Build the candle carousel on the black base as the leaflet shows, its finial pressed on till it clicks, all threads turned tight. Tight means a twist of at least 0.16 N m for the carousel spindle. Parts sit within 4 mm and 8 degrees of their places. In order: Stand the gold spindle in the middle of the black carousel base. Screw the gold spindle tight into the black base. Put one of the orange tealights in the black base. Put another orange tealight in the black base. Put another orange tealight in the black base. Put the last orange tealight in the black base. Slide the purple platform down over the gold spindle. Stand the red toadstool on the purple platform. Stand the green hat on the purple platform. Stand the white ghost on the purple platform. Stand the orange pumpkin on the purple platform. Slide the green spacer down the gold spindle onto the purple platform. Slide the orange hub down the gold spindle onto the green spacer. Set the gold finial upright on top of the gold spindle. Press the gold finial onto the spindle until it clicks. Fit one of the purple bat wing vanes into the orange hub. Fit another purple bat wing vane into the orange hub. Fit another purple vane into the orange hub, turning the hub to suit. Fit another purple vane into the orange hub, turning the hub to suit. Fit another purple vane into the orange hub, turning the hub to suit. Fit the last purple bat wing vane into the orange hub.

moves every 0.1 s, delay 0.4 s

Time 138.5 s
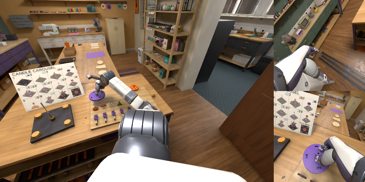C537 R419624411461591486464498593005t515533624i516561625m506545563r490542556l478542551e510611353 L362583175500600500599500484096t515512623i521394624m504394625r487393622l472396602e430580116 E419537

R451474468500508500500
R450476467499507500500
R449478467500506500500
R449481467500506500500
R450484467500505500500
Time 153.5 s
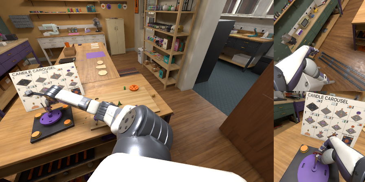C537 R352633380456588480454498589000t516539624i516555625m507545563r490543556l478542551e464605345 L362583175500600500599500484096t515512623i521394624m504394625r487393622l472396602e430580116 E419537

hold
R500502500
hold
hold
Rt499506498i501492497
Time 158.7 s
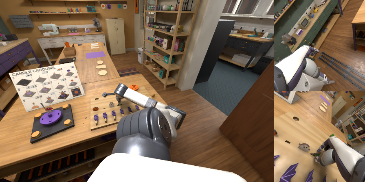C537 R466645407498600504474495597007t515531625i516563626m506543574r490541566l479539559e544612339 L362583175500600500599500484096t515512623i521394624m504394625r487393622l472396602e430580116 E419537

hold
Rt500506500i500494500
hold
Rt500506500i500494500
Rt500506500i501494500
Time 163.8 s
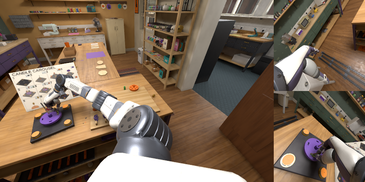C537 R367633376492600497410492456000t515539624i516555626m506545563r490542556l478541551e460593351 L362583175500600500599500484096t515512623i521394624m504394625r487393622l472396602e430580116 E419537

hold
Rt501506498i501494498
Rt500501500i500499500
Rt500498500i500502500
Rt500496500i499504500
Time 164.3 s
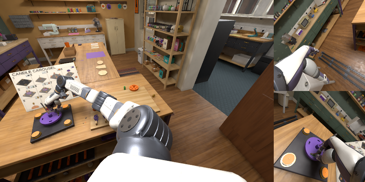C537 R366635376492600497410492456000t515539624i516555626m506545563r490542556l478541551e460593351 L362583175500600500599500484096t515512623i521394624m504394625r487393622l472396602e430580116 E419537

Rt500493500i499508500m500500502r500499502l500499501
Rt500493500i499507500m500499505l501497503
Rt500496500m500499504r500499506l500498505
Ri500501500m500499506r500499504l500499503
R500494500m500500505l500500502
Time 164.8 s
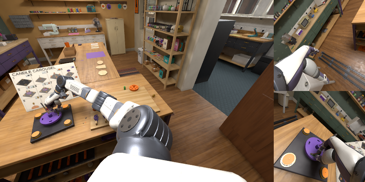C537 R366635376492600497410492456001t515536624i516557626m506545563r490542556l478541551e460593351 L362583175500600500599500484096t515512623i521394624m504394625r487393622l472396602e430580116 E419537

R500484500m500500505r500500502l501500502
R505477501m500500502r500500502
R512478503500501500500m500500502r500500502
R523483507501504499500r500500502l500500502
R534487510502508499500r500500502
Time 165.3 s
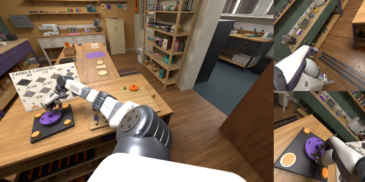C537 R366634376492600497410492456008t515530624i515563626m506543571r490540562l478539556e460593351 L362583175500600500599500484096t515512623i521394624m504394625r487393622l472396602e430580116 E419537

R544492513504515498500r500500502
R550495515505523497500l500500501
R550497514507529496500
R544498512508532496500
R538500510508532496500e543492508
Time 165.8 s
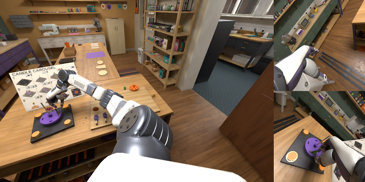C537 R377624379493600500407494464008t515530624i515563626m506543574r490540565l478539559e477595359 L362583175500600500599500484096t515512623i521394624m504394625r487393622l472396602e430580116 E419537

R534501509508532496500e531495504
R532503509508533496500
R531504510508533496500
R531504510508533496500
R532505510508533495500
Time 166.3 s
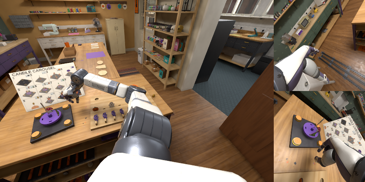C537 R400624387503599514401501515008t515530624i515563626m506543574r490540566l478539560e503593365 L362583175500600500599500484096t515512623i521394624m504394625r487393622l472396602e430580116 E419537

R535507511508533495500
R538509512508533495500
R544512514508533495500
R551515517508532495500
R552516517506526496500
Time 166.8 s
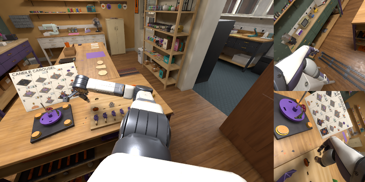C537 R417625392520596522425501566008t515530624i515563626m506543574r490540566l478539560e508593364 L362583175500600500599500484096t515512623i521394624m504394625r487393622l472396602e430580116 E419537

R550517516504517497500
R539520512502509498500
R524524507
R511524504
R505520503500501499500
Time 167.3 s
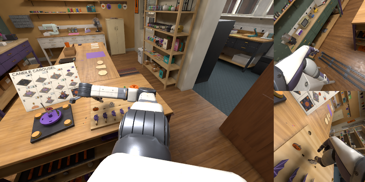C537 R441631399536591519467493594008t515530624i515563626m506543574r490540566l478539560e517595363 L362583175500600500599500484096t515512623i521394624m504394625r487393622l472396602e430580116 E419537

R502513501
R502506500e502499500
hold
hold
hold
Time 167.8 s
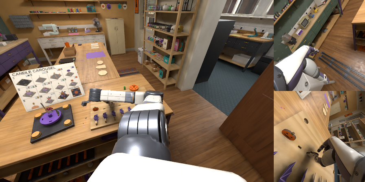C537 R451642402538591518472493596008t515530624i515563626m506543574r490540566l478539560e522598360 L362583175500600500599500484096t515512623i521394624m504394625r487393622l472396602e430580116 E419537

Rt500505500i500494500
hold
Ri501493500
Rt500504500i501493499
Rt500504500i501493499
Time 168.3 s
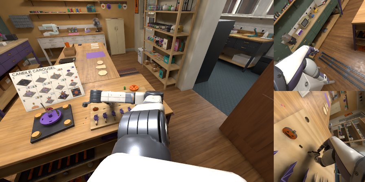C537 R451642402539590518472493596006t515531624i515562626m506543574r490540566l478539560e523597360 L362583175500600500599500484096t515512623i521394624m504394625r487393622l472396602e430580116 E419537

Rt500504500
Rt501503499
Rt501507497i501492497m500500498r500500498l501501498
R500499500t501511496i502488495m500500497r500500497
R500493500m500500497l501501497
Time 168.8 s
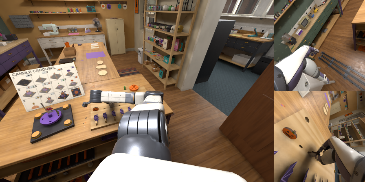C537 R451642402539590518472493596000t515536625i516554626m506543574r490540566l478539560e523597360 L362583175500600500599500484096t515512623i521394624m504394625r487393622l472396602e430580116 E419537

R498484499t501512496m500500497r500500497
R490478496500499500500m500500497r500500497l500500498
R479475492500497500500m500500497r500500497l500500498
R463476486500492500500
R450478482499485500500m500500497r500500497l500501498
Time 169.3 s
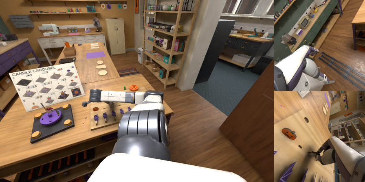C537 R451640402539590518472493596000t515536624i517552625m506544570r490540563l479540557e523596361 L362583175500600500599500484096t515512623i521394624m504394625r487393622l472396602e430580116 E419537

R443481480499478500500
R444482480500473500500m500500497r500501497l500501498
R447483479500469500500
R451485478500467501500m500501498l500501498
R453488476499467501500m500501498r499501499
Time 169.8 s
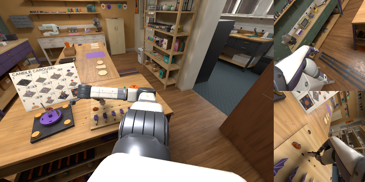C537 R431628395535590525453494588000t515537624i516553625m506544566r490540559l479541554e509594364 L362583175500600500599500484096t515512623i521394624m504394625r487393622l472396602e430580116 E419537

R455491475499467501500
R455494474500466501500
R456497473500467501500r500502499
R455500470499467501500
R453503470499467501500
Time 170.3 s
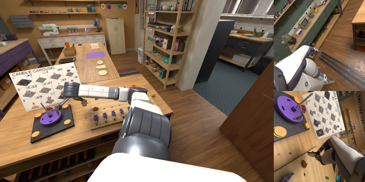C537 R405621384517590539414494550000t515537624i516553625m506545563r490542557l478542551e499594364 L362583175500600500599500484096t515512623i521394624m504394625r487393622l472396602e430580116 E419537

R450505469499467501500
R448507469499467501500
R445508472499470501500
R443508478500473501500
R445510490500479501500
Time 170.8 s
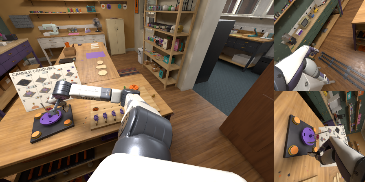C537 R381621370493591542400494495000t515537624i516553625m506545563r490543556l478542551e488596361 L362583175500600500599500484096t515512623i521394624m504394625r487393622l472396602e430580116 E419537

R451512502500486501500
R464514508499492501500
R479514509
R491511507
R496506503
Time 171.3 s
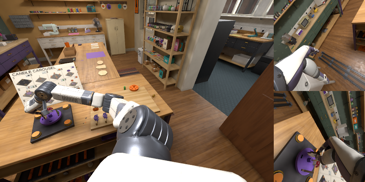C537 R353625362476591535411494456000t515537624i516553625m506545563r490543556l478542551e465596352 L362583175500600500599500484096t515512623i521394624m504394625r487393622l472396602e430580117 E419537

hold
hold
hold
R500501500
R499502499501502501500
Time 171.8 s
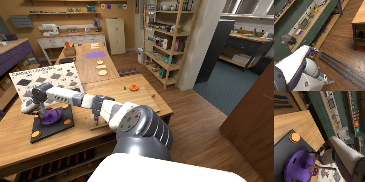C537 R347629364475591533412493453000t515537624i516553625m506545563r490543556l478542551e459596348 L362583175500600500599500484096t515512623i521394624m504394625r487393622l472396602e430580116 E419537

R499503499
R500503499
R500503500
R500505500
R500506500
R500506500
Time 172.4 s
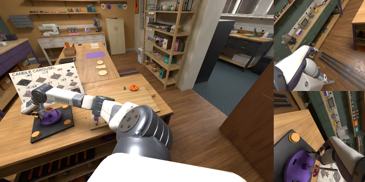C537 R347630364475590535411493455000t515537624i516553625m506545563r490543556l478542551e459596348 L362583175500600500599500484096t515512623i521394624m504394625r487393622l472396602e430580116 E419537

R500504500
R500502500
Rt503512496i502489496
hold
hold
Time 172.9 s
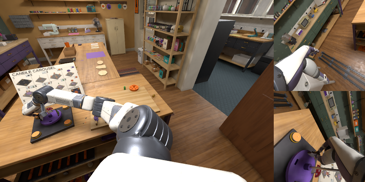C537 R347632364474590535411492455000t515537624i516553625m506545563r490543556l478542551e459597347 L362583175500600500599500484096t515512623i521394624m504394625r487393622l472396602e430580116 E419537

Rt501506498i501494498 L500500500
Rt499500500i500499500
Rt500498500i500502500
Rt500496500i499504499
Rt501493500i499509499m500500502r500499502l500499501
Rm500497504r500496504l500500503
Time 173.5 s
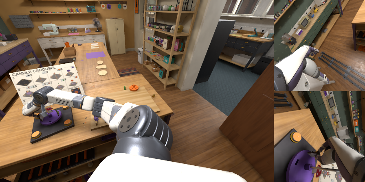C537 R347632364474590535411492454000t515537624i517553626m506545563r490543556l478542551e459597348 L362583175500600500599500484096t515512623i521394624m504394625r487393622l472396602e430580116 E419537

Rt500498500m500499507r500499505l500499503
Rm500500504r500499503l501498506
R501494499m500500503r500501504
R502484497m500500502l500500503
R508476495499500500500r500501503l500500502
